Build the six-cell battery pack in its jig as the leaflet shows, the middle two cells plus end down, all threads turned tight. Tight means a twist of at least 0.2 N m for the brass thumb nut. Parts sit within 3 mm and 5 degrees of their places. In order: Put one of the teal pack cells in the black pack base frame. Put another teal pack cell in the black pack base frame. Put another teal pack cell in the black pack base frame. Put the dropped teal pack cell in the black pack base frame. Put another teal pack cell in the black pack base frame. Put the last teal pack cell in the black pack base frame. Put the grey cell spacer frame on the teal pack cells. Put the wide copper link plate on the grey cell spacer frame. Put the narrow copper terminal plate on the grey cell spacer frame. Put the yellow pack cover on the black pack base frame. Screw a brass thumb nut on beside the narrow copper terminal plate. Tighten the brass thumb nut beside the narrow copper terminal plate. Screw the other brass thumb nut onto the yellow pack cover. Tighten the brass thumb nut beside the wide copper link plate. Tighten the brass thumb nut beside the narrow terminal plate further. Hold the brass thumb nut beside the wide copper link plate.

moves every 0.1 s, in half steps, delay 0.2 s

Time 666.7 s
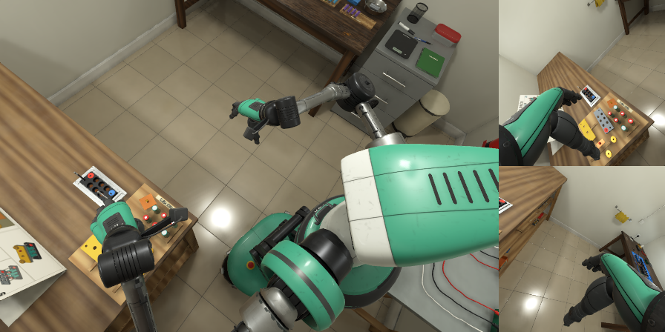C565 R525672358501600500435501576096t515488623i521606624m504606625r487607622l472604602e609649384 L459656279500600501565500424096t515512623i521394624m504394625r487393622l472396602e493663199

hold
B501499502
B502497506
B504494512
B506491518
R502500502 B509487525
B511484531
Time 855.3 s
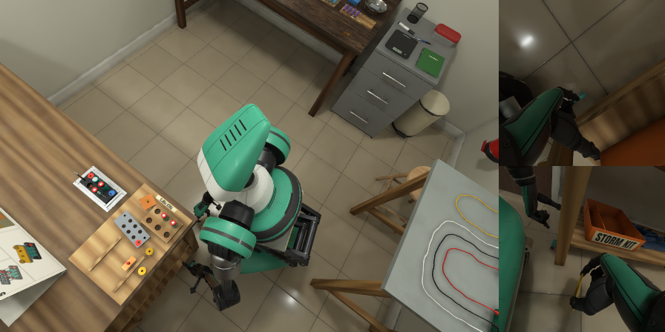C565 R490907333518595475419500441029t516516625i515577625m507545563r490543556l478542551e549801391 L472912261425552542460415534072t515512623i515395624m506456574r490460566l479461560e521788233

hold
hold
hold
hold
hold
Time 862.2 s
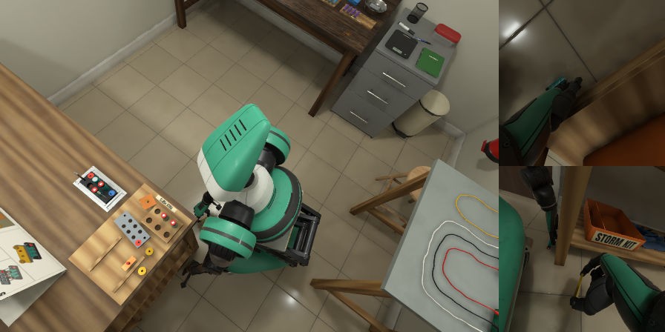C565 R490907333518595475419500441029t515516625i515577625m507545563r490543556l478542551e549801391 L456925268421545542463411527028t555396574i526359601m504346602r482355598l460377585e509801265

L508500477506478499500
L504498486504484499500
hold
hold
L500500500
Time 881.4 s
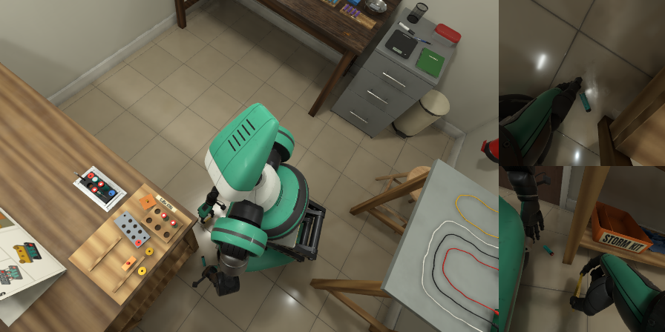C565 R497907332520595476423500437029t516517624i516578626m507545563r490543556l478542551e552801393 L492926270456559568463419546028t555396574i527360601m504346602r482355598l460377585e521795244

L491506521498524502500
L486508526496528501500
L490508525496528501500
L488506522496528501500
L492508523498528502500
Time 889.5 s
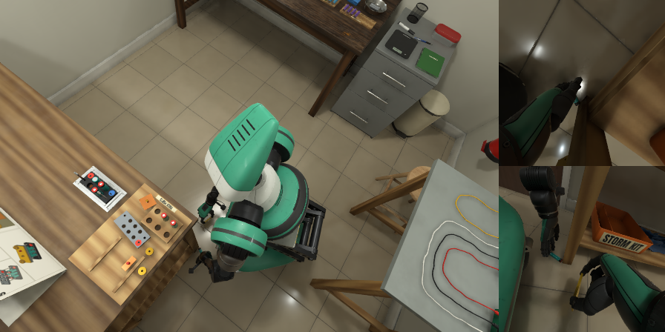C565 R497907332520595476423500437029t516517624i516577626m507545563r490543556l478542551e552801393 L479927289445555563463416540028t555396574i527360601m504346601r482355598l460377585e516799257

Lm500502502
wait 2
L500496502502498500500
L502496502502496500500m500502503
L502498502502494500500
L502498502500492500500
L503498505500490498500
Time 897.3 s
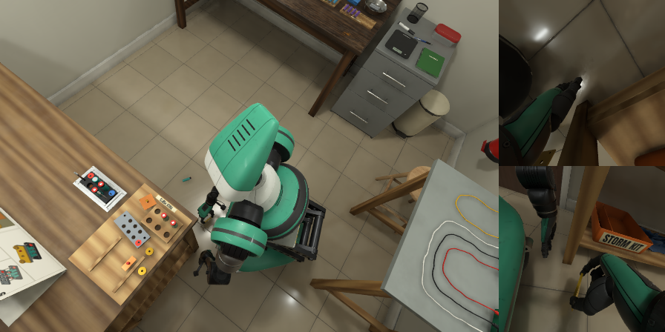C565 R497907332520595476423500437029t516517624i516577626m507545563r490543556l478542551e552801393 L479926285432557546449418527028t555396574i527360601m504347602r482355598l460377585e513798253

hold
hold
hold
hold
hold
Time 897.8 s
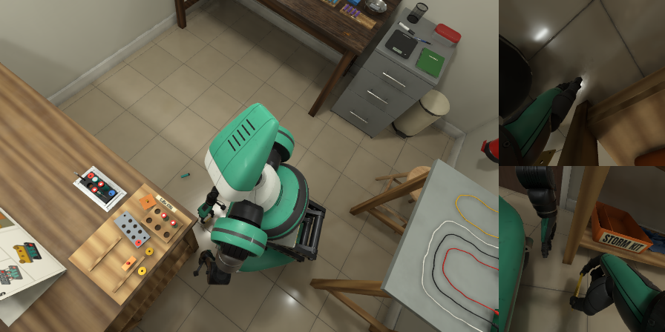C565 R497907332520595476423500437029t516517624i516577626m507545563r490543556l478542551e552801393 L479926285432557546449418527028t555396574i527360601m504347602r482355598l460377585e513798253

hold
hold
hold
hold
hold
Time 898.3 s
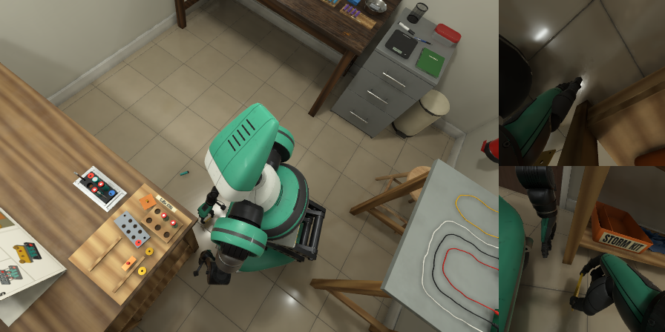C565 R497907332520595476423500437029t516517624i516577626m507545563r490543556l478542551e552801393 L479926285432557546449418527028t555396574i527360601m504347602r482355598l460377585e513798253

hold
hold
hold
hold
L501488496498504500500
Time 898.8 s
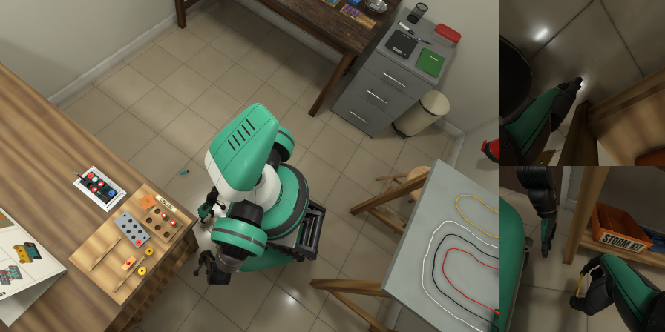C565 R497907332520595476423500437029t516517624i516577626m507545563r490543556l478542551e552801393 L479926285432557546449418527028t555396574i527360601m504347602r482355598l460377585e513798253

L504474490496508499500
L505468485496512499500
L506470485496512497500
L506470487496512499500
L506470487496512499500
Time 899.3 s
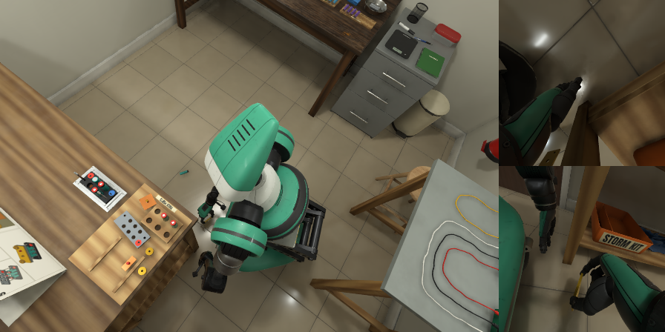C565 R497907332520595476423500437029t516517624i516577626m507545563r490543556l478542551e552801393 L480921282435559548451419532028t555396574i527360601m504347602r482355598l460377585e508794247

L508470485496512499500
L504472486496512499500
L503482492
hold
L502500500
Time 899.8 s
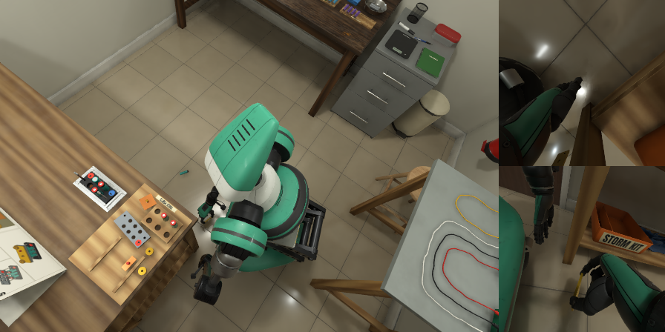C565 R497907332520595476423500437029t516517624i516577626m507545563r490543556l478542551e552801393 L482914279442562552453422541028t555396574i527360601m504347602r482355598l460377585e502787238

hold
Li500496496
Lt502501501i501496495
Lt507505502i504496495m501499498r499499499l499500500
Lt508508506i506497496m501498497r498498498l497500499
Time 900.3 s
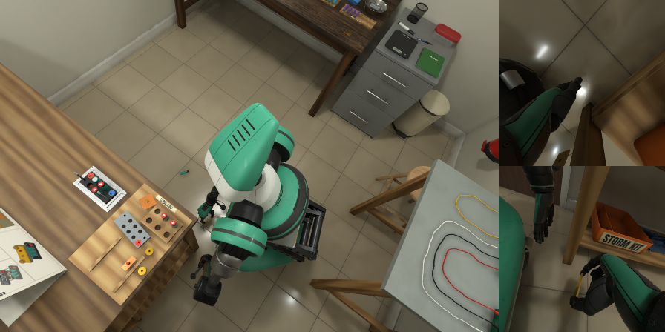C565 R497907332520595476423500437029t516517624i516577626m507545563r490543556l478542551e552801393 L483914279442562552453421541029t555396574i527358599m504347602r482355598l460377585e502787237

Lt509511509i506498497m501497496r496497497l493499498
Lt507511509i504499498m501497497r496498497l492499497
Lt504507506
Lt501504503
Lt501502501
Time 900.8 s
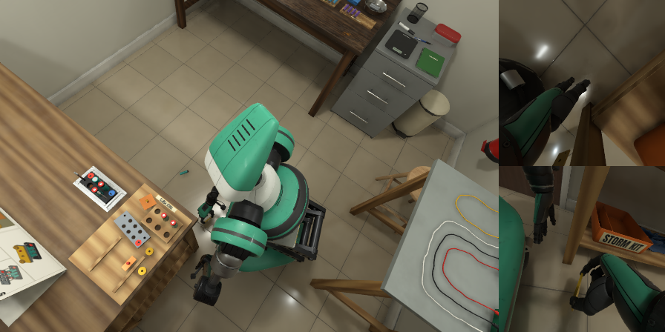C565 R497907332520595476423500437029t516517624i516577626m507545563r490543556l478542551e552801393 L483914279442562552453421541046t567410585i534355594m506343597r478353595l452377583e502787237

Lt502502500
Lt502502501
hold
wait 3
B499495500
B496484498
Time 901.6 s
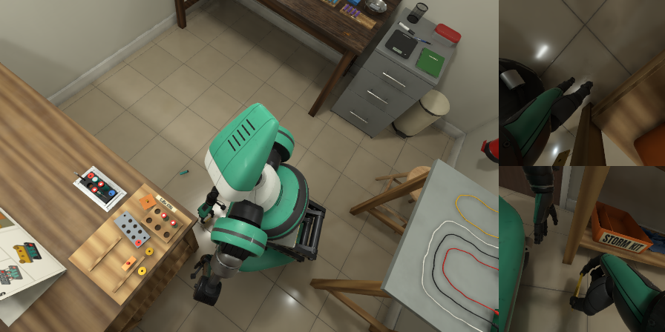C565 R497907332520595476423500437029t516517624i516577626m507545563r490543556l478542551e552801393 L483914279442562552453421541048t569413587i534355595m506343598r477353595l452378584e502787237

B494472497
B491461496
B489452495
B487444494
B486439493
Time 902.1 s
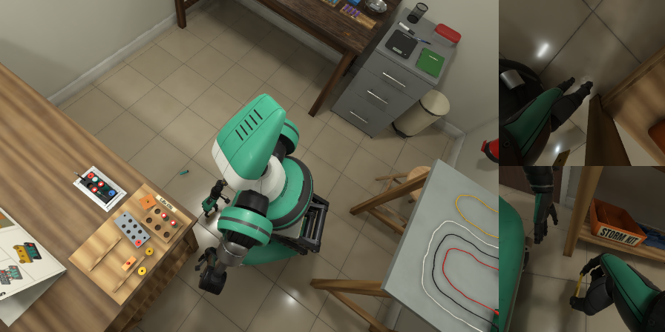C565 R504907344520595476422500437029t516517624i516577626m507545563r490543556l478542551e558801403 L489914291442562553453421541048t569413587i534355595m506343598r477353595l452378584e507786247

B486437493
B486437493
B486439494
B487445494
B489453495
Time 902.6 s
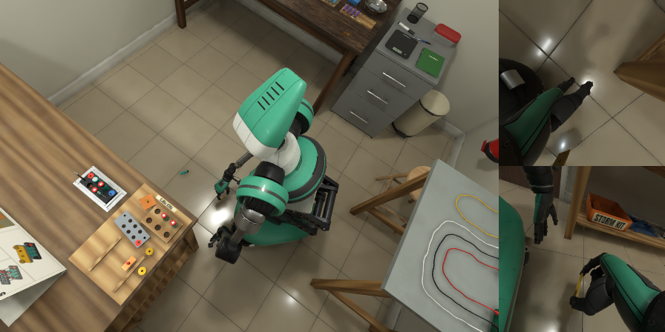C565 R522907374519595476421500439029t516517624i516577626m507545563r490543556l478542551e577801430 L506914321443562554455421542048t569413587i534355595m506343598r477353595l452378584e522787276

B492462496
B494473497
B497486498
B501496497
B507501493
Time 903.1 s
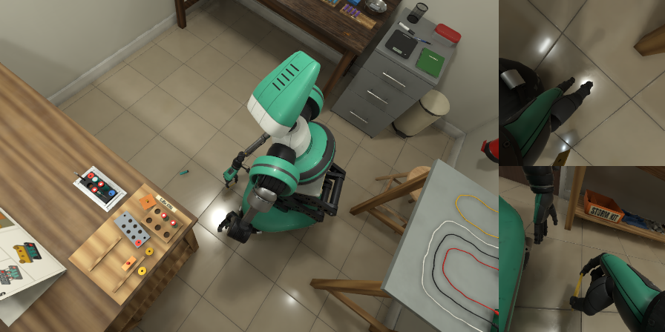C565 R534907393518595475420500441029t516517624i516577626m507545563r490543556l478542551e592801451 L517914340444562555455422543048t569413587i534355595m506343598r477353595l452378584e534787298

B513502485
B520502478
B527502471
B532502465
B536503460
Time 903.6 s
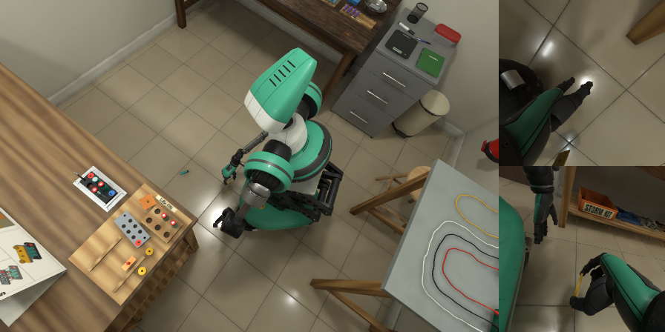C565 R529907398517595474417500445029t516517624i516577626m507545563r490543556l478542551e590801453 L509914347447562558458421545048t569413587i534355595m506343598r477353595l452378584e526787302

B539503457
B541503455
B542503454
B542503454
B540502456
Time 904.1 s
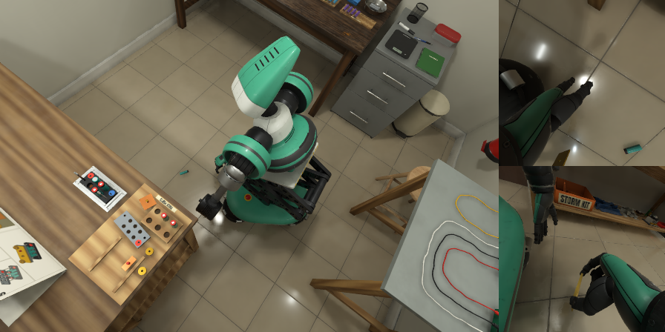C565 R513907420513595472409500459029t516517624i516577626m507545563r490543556l478542551e583801464 L485914372457562566466421552048t569413587i534355595m506343598r477353595l452378584e493787327

B537502459
B533502464
B528502469
B522502476
B516502483
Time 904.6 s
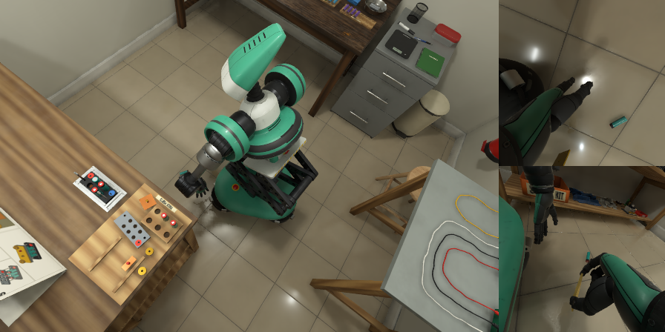C565 R504907438509595470404500472029t516517624i516577626m507545563r490543556l478542551e579801473 L470914395467562571473422556048t569413587i534355595m506343598r477353595l452378584e473787347

B509501491
hold
hold
hold
hold
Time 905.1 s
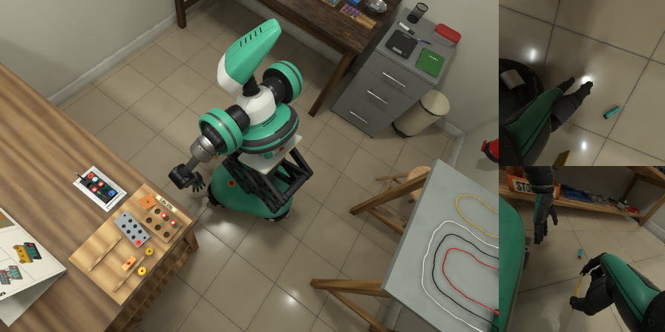C565 R501907445507595470403500476029t516517624i516577626m507545563r490543556l478542551e578801476 L466914403470562572475421557048t569413587i534355595m506343598r477353595l452378584e465787357

B500501499
B502506490
B505517474
B508529457
B511538444
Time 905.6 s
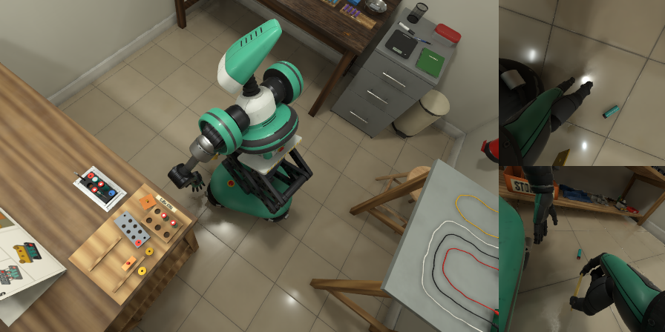C565 R501906445507595470403500478029t516517624i516577626m507545563r490543556l478542551e578801476 L464914404471562573476421557048t569413587i534355595m506343598r477353595l452378584e464787357

B513543436
B514543433
B512540438
B510533449
B507524464
